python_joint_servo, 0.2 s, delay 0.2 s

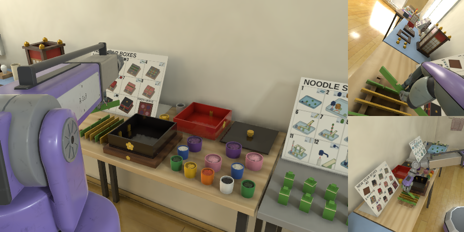R joints -28 81 237 31 -58 -58, 691 445 119, 0 0 -100, 26 97 0, 0, tips 15 40 122, 20 56 121, 4 53 123, -13 51 119, -27 52 107. Torso joints 691. Base. Camera -119 -336 619, 79 42 -45, 47 -88 0
arm.servo_j([-0.488, 1.418, 0.237, 0.543, -1.016, -1.016])
arm.gripper.move(0.000)
arm.move_thumb(0.015, 0.040, 0.122)
arm.move_index(0.020, 0.056, 0.121)
arm.move_middle(0.004, 0.053, 0.123)
arm.move_ring(-0.013, 0.051, 0.119)
arm.move_little(-0.027, 0.052, 0.107)
torso.move(0.691)
base.move(0.000, 0.000, 0.000)

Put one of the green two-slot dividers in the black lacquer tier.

arm.servo_j([-0.458, 1.421, 0.195, 0.411, -0.895, -0.725])
arm.move_thumb(0.016, 0.052, 0.118)
arm.move_index(0.021, 0.053, 0.120)
arm.move_middle(0.004, 0.048, 0.121)
